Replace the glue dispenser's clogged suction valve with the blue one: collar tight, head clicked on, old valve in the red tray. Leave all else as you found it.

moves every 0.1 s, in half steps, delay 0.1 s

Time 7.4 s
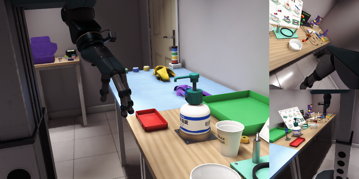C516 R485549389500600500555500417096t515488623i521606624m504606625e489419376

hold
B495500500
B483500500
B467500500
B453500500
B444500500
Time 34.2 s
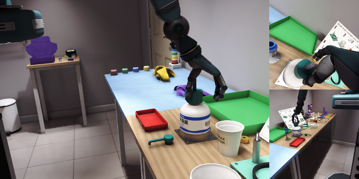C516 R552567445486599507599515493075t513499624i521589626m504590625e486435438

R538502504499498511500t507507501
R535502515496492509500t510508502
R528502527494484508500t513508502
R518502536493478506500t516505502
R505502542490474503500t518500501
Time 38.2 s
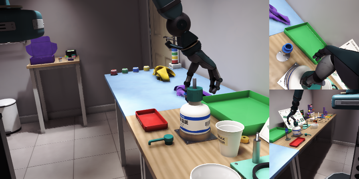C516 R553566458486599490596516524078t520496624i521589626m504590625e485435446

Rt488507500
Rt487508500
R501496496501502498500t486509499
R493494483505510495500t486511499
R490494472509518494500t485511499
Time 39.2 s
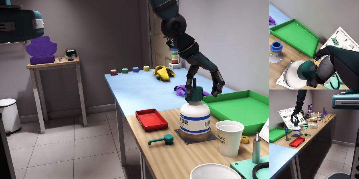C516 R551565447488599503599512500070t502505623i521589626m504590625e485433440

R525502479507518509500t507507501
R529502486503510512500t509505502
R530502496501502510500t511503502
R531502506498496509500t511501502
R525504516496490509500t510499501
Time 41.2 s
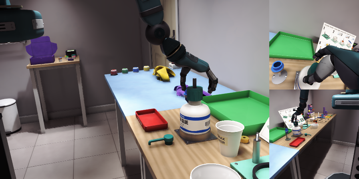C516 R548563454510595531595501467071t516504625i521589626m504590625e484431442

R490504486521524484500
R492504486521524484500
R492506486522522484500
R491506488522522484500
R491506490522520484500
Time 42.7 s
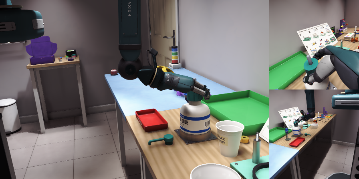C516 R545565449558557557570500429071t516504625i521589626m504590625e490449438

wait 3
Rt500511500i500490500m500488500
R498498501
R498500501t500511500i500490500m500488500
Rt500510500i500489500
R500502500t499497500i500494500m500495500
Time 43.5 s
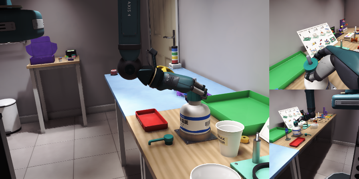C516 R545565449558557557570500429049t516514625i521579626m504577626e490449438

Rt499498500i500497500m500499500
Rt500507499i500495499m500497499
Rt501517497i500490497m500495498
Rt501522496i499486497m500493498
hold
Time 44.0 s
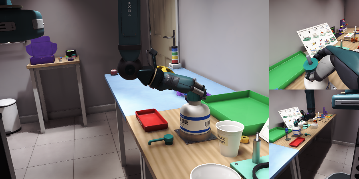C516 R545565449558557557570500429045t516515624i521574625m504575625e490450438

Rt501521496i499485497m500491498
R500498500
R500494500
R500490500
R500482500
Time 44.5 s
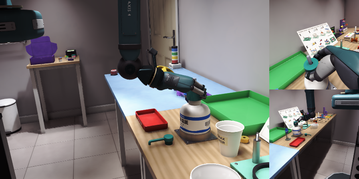C516 R545565449558558557570500429044t516515624i521574625m504575625e490449438

R500466500
R500444500
R500420500
R499402496
R494402479500504500500
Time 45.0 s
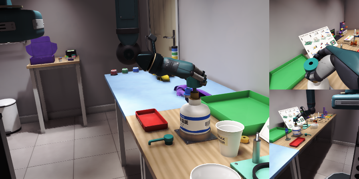C516 R545551449558558557570500429044t516515624i521574625m504574625e487438438

R487416454500510500500
R479450425500516500500
R476486405500520500500
R475524401500522500500t500521496
R478554411500520500500
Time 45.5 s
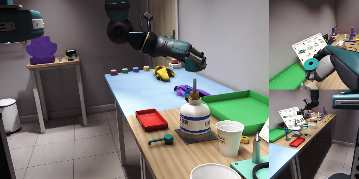C516 R541537433565558550561500421044t516515624i521574625m504574625e479422430

R485582438500514500500
R493602467499508498500
R496614486
R498616494
R497614497
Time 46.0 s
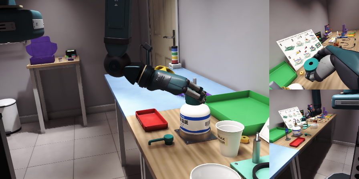C516 R539561422569557544554499416044t515515624i521574625m504574625e487443421

R498614499
R499612498
R499606498
R498586499
R498564499
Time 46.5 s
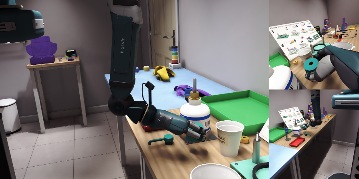C516 R539589422569557544554499416044t515515624i521574625m504574625e490472421

R499544498
R499532498
R499516498
R499506498
hold
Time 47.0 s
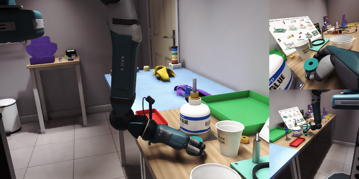C516 R538598422569557544554499416044t515515624i521574625m504574625e489483421

hold
R500498500t501516498i500489498m500494499
Rt500506500i500496500m500498500
R500496500t500499500i500501500m500501500
R499492498t500497500i500503500m500503500
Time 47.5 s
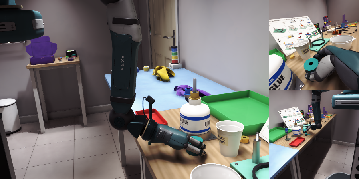C516 R538598421569557544554499416046t515514625i521574626m504575625e489483421

R495470497t500496500i500505500m500505500
R492442494500502500500t500491500i500513500m500511500
R490416494t500494500i500510500m500509500
R490400494t500497500
R493392496500502500500
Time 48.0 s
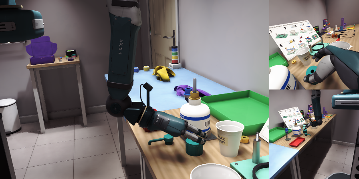C516 R537585420570557543553499415065t515506625i521586626m504586625e490472420

R495388497t501501500
R496390501
R497392505
R500400523500496500500
R504414546500490500500
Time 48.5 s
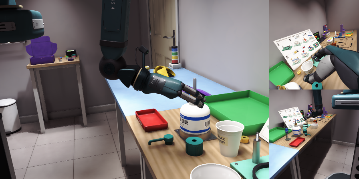C516 R535557420570557543552500415065t515507625i521587626m504586625e487444420

R510448576500484500500
R515482593500480500500
R517502591500480500500
R512506575500484500500
R506504544502490499500
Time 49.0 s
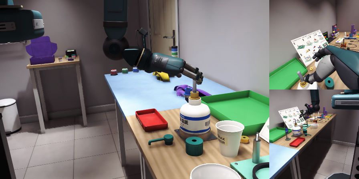C516 R538548439563558553565500424065t515507625i521587626m504586625e485432431

R501500518
hold
hold
hold
Rt499498500i499503500m500495499
Rt500492500i498509500m500478490
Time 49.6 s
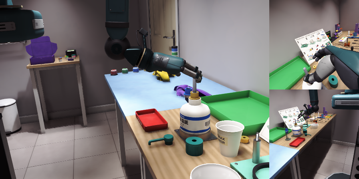C516 R538549443561557555567500425065t515507625i521587626m504586625e485433434

Rt500486500i496515499m501464472
Rt500484499i495515498m502465460
Rt500488498i496510498m502479461
hold
hold
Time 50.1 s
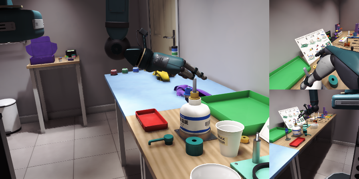C516 R538549443561557555567500425071t515489623i516605624m506544581e485433434

Rm500500496
R502502501t500510502i500495502
R509514510500498500500t500517502i500489502
R517526518500496500500i500489501
R523534523498494501500t500511500i500488500
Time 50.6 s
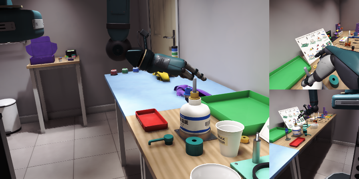C516 R539550444561557555567500426056t515500625i515598626m506544574e486434435

R524532520t500509499i500489499
R519528518500496500500t500510499i500488500
R514522515t500512500i500487500
R511514509500498500500t500511500i500487500
R507508504t500510500i500488500
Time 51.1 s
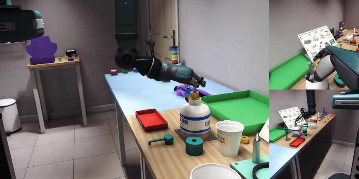C516 R544557449559557557570500428031t515515624i515579625m506544574e488442438

R502504501t500508500i500488500
Rt500508500i500489500
Rt500509500i500488500
Rt500510500i500495500
Rt500510500i501495500
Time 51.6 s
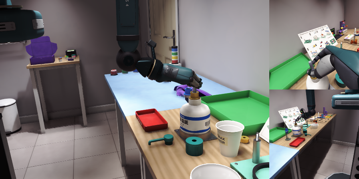C516 R545558449558557557570500429010t515528625i515562626m506544574e489443438

Rt500504500i501496500
Rt500500499i500499500
Rt500503498i500495498m500500499
Rt501508497i501492497m500500497
Rt501511497i501491497
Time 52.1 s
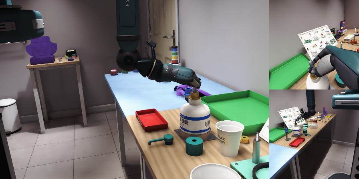C516 R545558449558557557570500429002t515534624i516558625m506544574e489443438

R500496500m500500497
R500480500m500500497
R500462500t501508498m500500497
R500444500m500500497
R501430504m500500497
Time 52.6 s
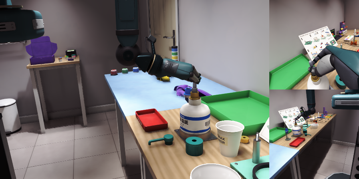C516 R545553449559557557570500429000t515535624i516558625m506544569e487439438

R500416516500496500500
R501412535500492500500m500500497
R503436565500486500500
R507468593500482500500
R509492608500478500500m500501497
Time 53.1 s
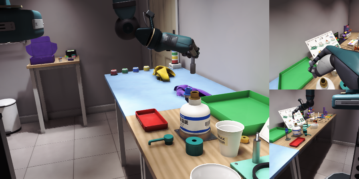C516 R545535458554558561575500434001t515535624i516558625m506544565e479421441

R509504609500478500500
R505532596500482500500
R505560578500486500500
R502584545500492500500
R501592518
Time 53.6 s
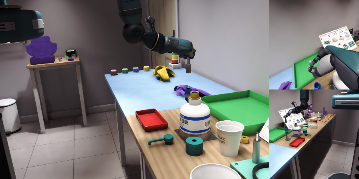C516 R547543482544558569584500446001t515535624i516558625m506545563e480427454

R499580502
R498560499
R499544498
R499538498500500500500
R499536498
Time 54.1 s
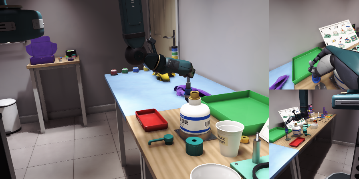C516 R547560483544557569585500447001t515535624i516558625m506545563e486444457

R500532500
R500520500
hold
R499500498
hold
hold
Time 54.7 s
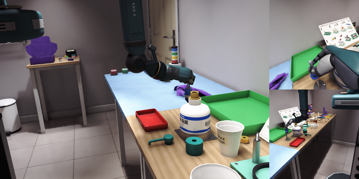C516 R547565483544557569585500447001t515535624i516558625m506545563e487450457

hold
Rt501504499i501496499
R499498498t501500500i500499500
Rt500498500i500502500
R496494495t500496500i500504500
R489480484500502500500t499489500i499511500m500500502
R481464468500506500500t500479500i499522500m500497504
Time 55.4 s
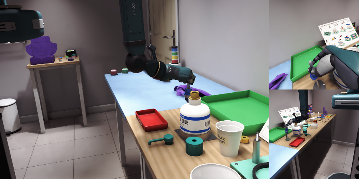C516 R546564483544558569584500447005t515533624i516560625m506545563e487450457

R476462442500510500500m500499505
R475470424500514500500t500488500i500512500m500498508
R480486410500518500500m500500506
R484500405500520500500m500500506
R488510402500520500500
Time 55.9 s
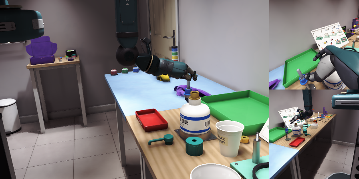C516 R541557467550558564579500439035t515513624i515581625m506543571e487441449

R489512406500520500500
R490508420500518500500
R491506438500514500500
R496504462
R499502480500504500500
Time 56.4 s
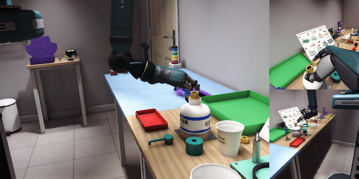C516 R539559446560557556568500427036t515512624i515581626m506543574e489443436

hold
hold
hold
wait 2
R511514511500498500500t500506500i500495500
R523528523500496500500
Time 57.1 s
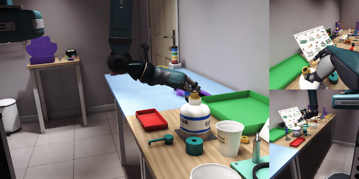C516 R539559443561557555567500426036t515512624i515581626m506543574e489444435

R526534528500494500500i500495500
R523528523500496500500t500504500i500495500
R516520514500496500500t500504500i500494500
R511512509i500494500
R505506505t500504500i500494500
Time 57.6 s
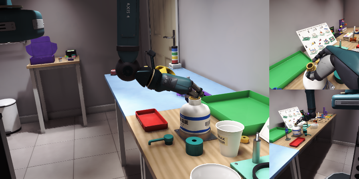C516 R544566449559557557570500428025t515519624i515573626m506543574e490451438

Rt500504500i500494500
Rt500504500i500494500
Rt500504500i500494500
Rt500504500i500494500
Rt500505500i500498500
